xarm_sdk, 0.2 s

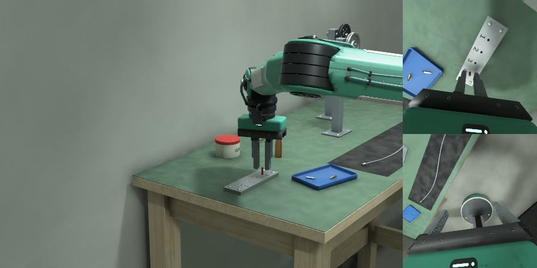R 577 24 311, 0 0 -100, 0 -100 0, 110. L 488 658 37, -2 -2 -100, 48 88 -2, 18. Camera -1054 969 599, 95 -10 -29, -11 -99 -1
right.set_servo_cartesian([577.4, 24.3, 311.0, 179.9, 0.1, 0.0])
right.set_gripper_position(850)
left.set_servo_cartesian([487.6, 658.0, 37.4, -178.7, -0.5, 151.5])
left.set_gripper_position(141)

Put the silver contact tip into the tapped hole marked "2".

right.set_servo_cartesian([577.6, 24.3, 311.0, 180.0, 0.1, 0.0])
left.set_servo_cartesian([486.1, 652.0, 59.1, -172.2, -2.2, 164.3])
left.set_gripper_position(234)
